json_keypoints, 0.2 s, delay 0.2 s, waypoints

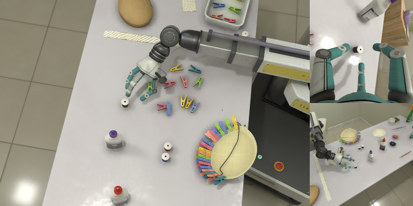R 405 -624 777, 78 -17 -60, 11 -91 40, 64, tips 0 -40 147, 35 20 147, -35 20 146. Camera 966 -313 2202, -36 -14 -92, -46 88 4
{"arm": {"points": [311.1, -604.0, 848.7, 400.4, -585.7, 760.0, 409.7, -662.1, 793.3], "thumb": [0.0, -39.7, 146.8], "index": [34.6, 20.0, 146.8], "middle": [-34.7, 20.2, 146.4]}}

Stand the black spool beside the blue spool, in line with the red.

{"arm": {"points": [314.1, -613.7, 845.9, 401.7, -596.8, 755.3, 410.1, -673.9, 788.2], "thumb": [0.0, -39.8, 146.8], "index": [35.0, 19.9, 146.7], "middle": [-34.8, 20.1, 146.3]}}
